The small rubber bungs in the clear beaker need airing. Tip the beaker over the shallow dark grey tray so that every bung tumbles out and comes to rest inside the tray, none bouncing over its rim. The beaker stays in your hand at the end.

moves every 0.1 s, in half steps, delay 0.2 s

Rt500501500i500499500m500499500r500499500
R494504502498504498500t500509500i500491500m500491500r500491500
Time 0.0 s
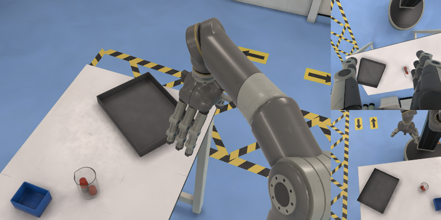C549 R522710420500600500437500422152t500408676i530590678m500590678r470590678e554635327

R482510505494508494500t500512500i500488500m500488500r500488500
R467520510489514489500t500511499i500489499m500489499r500489499
R455528516485522487500t500508499i500490499m500490499r500490499e509536591
R445536519481528485500t500507500i500489500m500489500r500489500
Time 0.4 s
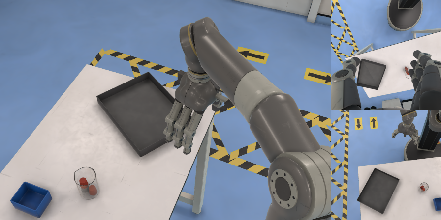C549 R518712421504600495432499427136t500418676i530578678m500578678r470578678e555637334

R439544521477530485500t500507500i500488500m500488500r500488500
R435550521475532487500t500507500i500489500m500489500r500489500
R435554521475534489500t500507500i500495500m500495500r500495500
R439556519474534493500t500508499i500496500m500496500r500496500
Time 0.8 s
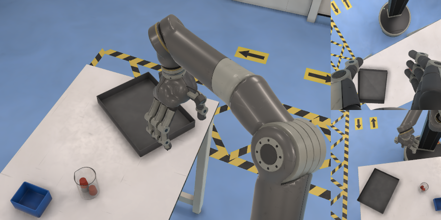C549 R507720425512597479419497442118t500425676i530567678m500567678r470567678e552646353

R441558517474534495500t500508499
R445558517474536497500t500503500i500495500m500495500r500495500
R447558517476536499500t500499500i500499500m500499500r500499500
R449558517476536501500t500503500i500498500m500498500r500498500
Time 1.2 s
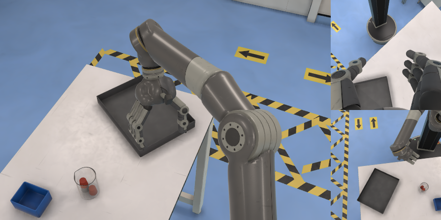C549 R491734429507588454405493471104t500434676i530561678m500561678r470561678e538667377

R451560516476536503500t500503500i500501500m500501500r500501500
R453562516476538505500
R457560514476538505500
R459560512478538507500e512572533
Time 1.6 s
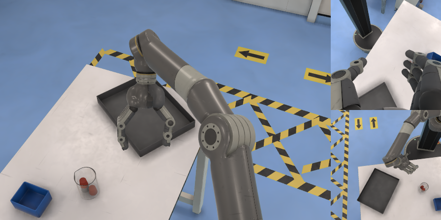C549 R481745431494579439401490497102t500435676i530560678m500560678r470560678e533681386

R459560510478540507500
R464560508478540509500
R466558506479540511500
R468556506479542511500
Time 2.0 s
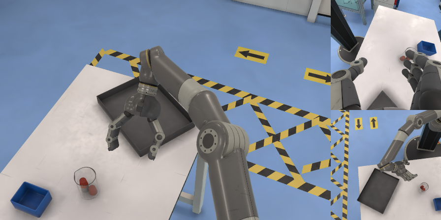C549 R471759433472566431405489528102t500436676i530561678m500561678r470561678e533697393

R468556504479542511500
R468554500479542511500
R468550496479544513500
R470544494479544515500
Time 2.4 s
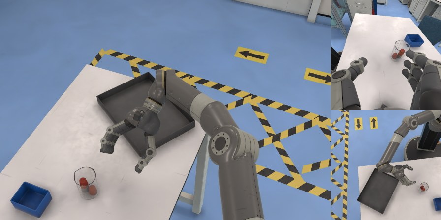C549 R462772434448552432418491557102t500436676i530561678m500561678r470561678e541707396

R468542490481542515500
R467536486483540513500e570518494
R467524484483536511500
R471514485488528509500
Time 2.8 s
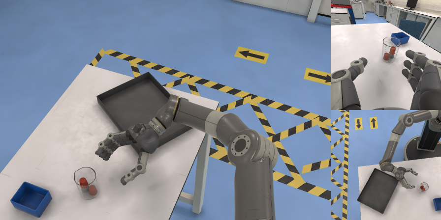C549 R454782432424535445440496580102t500436676i530561678m500561678r470561678e554712397

R475508487494518508500
R482502491498510504500
hold
hold
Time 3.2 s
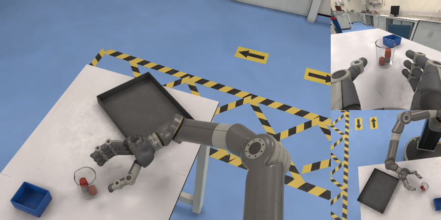C549 R448786429414526456455500589102t500436676i530561678m500561678r470561678e563716396

R500498500500502500500
hold
hold
R492502496t500505500i500495500m500495500r500495500
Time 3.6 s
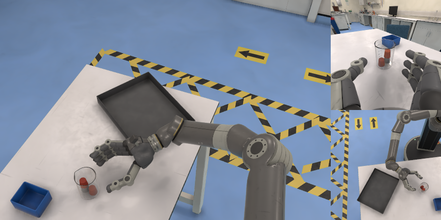C549 R447785429413526458456501590102t500436676i530561678m500561678r470561678e564716395

R484506491502500502500
R473508487t500505500i500495500m500495500r500495500
R467508482i500495500m500495500r500495500
R463508480t500502500i500495500m500495500r500495500
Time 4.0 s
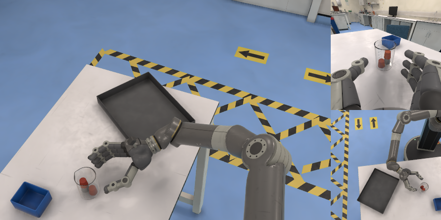C549 R445786428413526458456499590094t500439676i530557678m500557678r470557678e563716396

R463506480t500502500i500495500m500495500r500495500
R465504482t500503500i500495500m500495500r500495500
R469504484t500504500i500495500m500495500r500495500
R477502489t500504500i500495500m500495500r500495500
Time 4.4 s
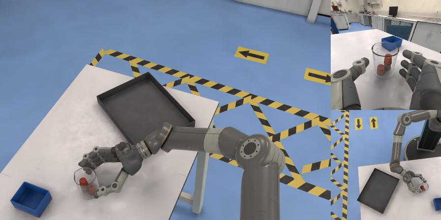C549 R437788423413525458456499590087t500441676i530552678m500552678r470552678e559717397

R486500493t500505500i500495500m500495500r500495500
R494500498t500505500i500495500m500495500r500495500
Rt500505500i500495500m500495500r500495500
Rt500505500i500495500m500495500r500495500
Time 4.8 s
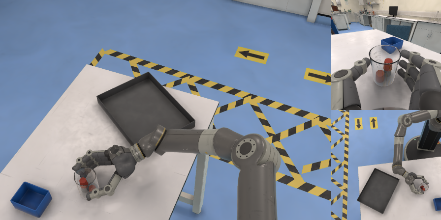C549 R432788421413525458456499590077t500446676i530547678m500547678r470547678e557718397

Rt500505500i500495500m500495500r500495500
Rt500505500i500495500m500495500r500495500
Rt500505500i500495500m500495500r500495500
Rt500501500i500495500m500499500r500495500
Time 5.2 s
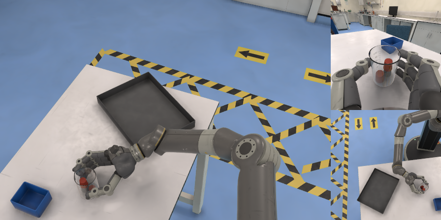C549 R432788421413525458456499590067t500451676i530541678m500541678r470541678e557718397

Ri500495500r500501500
Rt500503500i500499500m500499500r500499500
Rt500509499i500498499m500496499r500497499
Rt500515498i500495499m500493499r500493499
Rt500517497i500493498m500492498r500492498
R500496500i500492499m500491499r500491499
R502482500
R504462506498500498500i500492499
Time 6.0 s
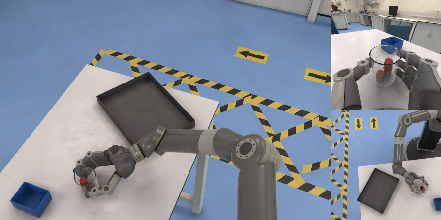C549 R432788421413526458456499590062t500454676i530537678m500539678r470539678e557718397

R513438525496504496500
R522424545494512496500
R533432566488520493500
R538452578482526491500
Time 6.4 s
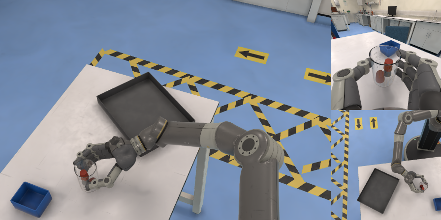C549 R435776427412527461460503592062t500454676i530537678m500539678r470539678e559709395

R542470588478530491500
R544482590476530491500
R544490590474530493500
R542496588472530495500
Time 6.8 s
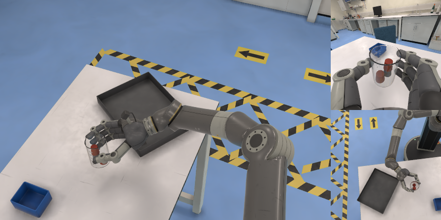C549 R443769444408528474479518596062t500454676i530537678m500539678r470539678e561703393

R542500588472530495500
R542502588472530495500e500516504
R542504586472530497500e498520506
R542506586470530498500
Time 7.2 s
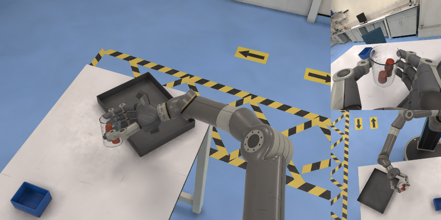C549 R453768467405529491504541591062t500454676i530537678m500539678r470539678e560705394

R540506584470530498500
R536508578472530499500
R533506570474528501500
R527504559478524503500
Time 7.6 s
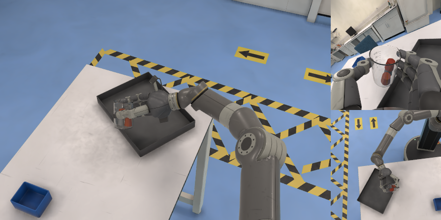C549 R461769484405530503522559578062t500454676i530537678m500539678r470539678e558708395

R518502541484518501500
R511502525490510499500
R505500510496506500500
hold
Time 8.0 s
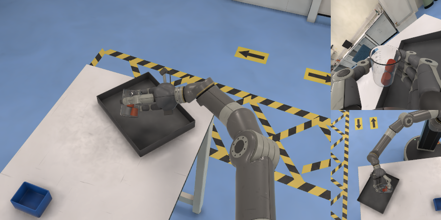C549 R467770495406531513532570564062t500454676i530537678m500539678r470539678e555713397

hold
R500500500494504502500
R500500500486506503500
R500502498476508503500
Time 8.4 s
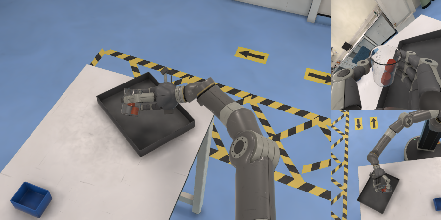C549 R467770496406531515533571562062t500454676i530537678m500539678r470539678e555713397

R500502498470510504500
R498504500466512504500
R500506500464512504500
R500506500466512504500
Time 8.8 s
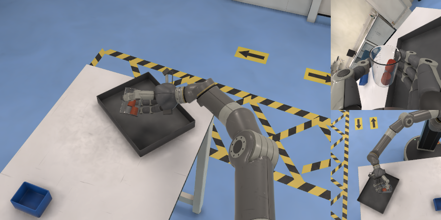C549 R467771496406531515535583544062t500454676i530537678m500539678r470539678e554713397

R502508500466512504500
R500510498466512504500
R500510498466512504500
R500510500466512504500
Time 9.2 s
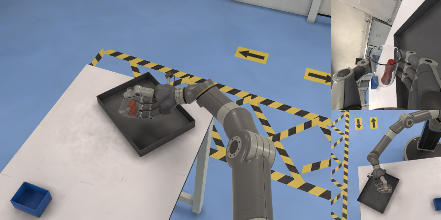C549 R467773496407532515535592516062t500454676i530537678m500539678r470539678e552712397

R500510500466512504500
R500510500466512504500
R500508500466512504500
R500508500466512504500
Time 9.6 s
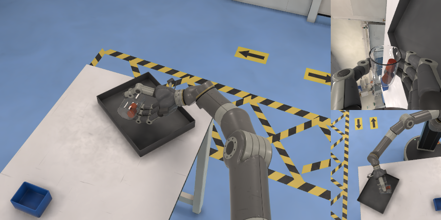C549 R467776496407533515531594484062t500454676i530537678m500539678r470539678e550713397

R500508500466512504500
R500506498466514504500
R500502498466514504500
R500500500466512504500
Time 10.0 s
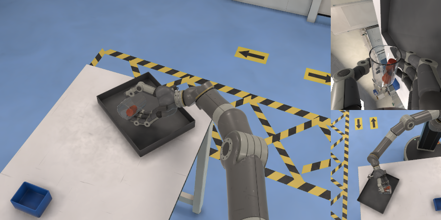C549 R467778496407534515526588460062t500454676i530537678m500539678r470539678e548714397

R500498500466512504500
R500500500466514502500
R500498500466514504500
R500500500466512504500
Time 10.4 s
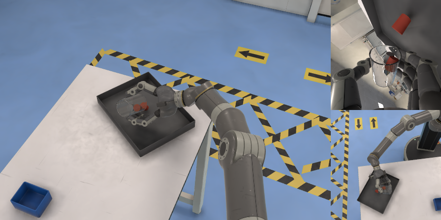C549 R467778496408535515518574435062t500454676i530537678m500539678r470539678e547713397

R500502500466512504500
R500500498470512504500
R498498498474512503500
R500498500480508501500
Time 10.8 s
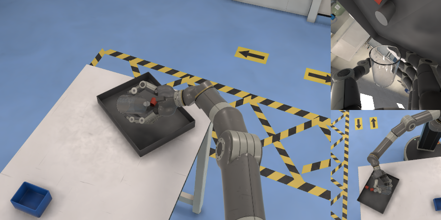C549 R467778496408536515508554416062t500454676i530537678m500539678r470539678e545712397

R500500500488504501500
R500500500494502502500
hold
hold
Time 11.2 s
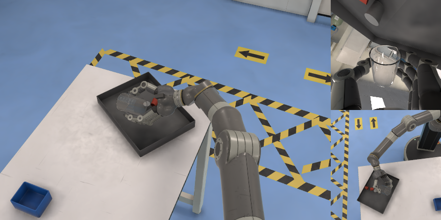C549 R467778496408537515503543410062t500454676i530537678m500539678r470539678e544711397

hold
R502496500510496499500
R502490500520492495500
R500484498534486494500
